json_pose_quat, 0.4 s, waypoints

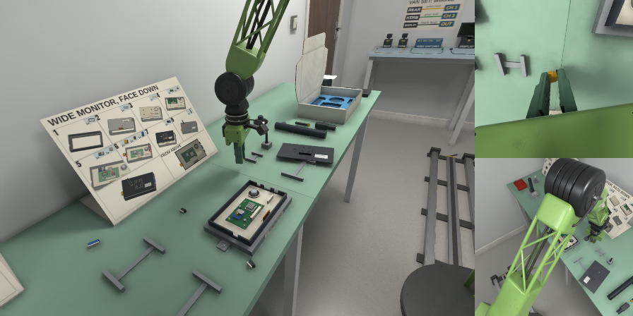R 808 -222 833, 1 0 -100, 24 97 0, 15. Base. Camera 762 425 1246, 7 -85 -52, -100 -4 -8
{"arm": {"position": [0.808, -0.222, 0.833], "rotation": [0.004, 0.119, 0.993, 0.000], "gripper": 0.015}, "base": [0.000, 0.000, 0.000]}

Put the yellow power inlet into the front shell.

{"arm": {"position": [0.810, -0.162, 0.853], "rotation": [0.008, -0.171, 0.985, 0.000], "gripper": 0.009}}
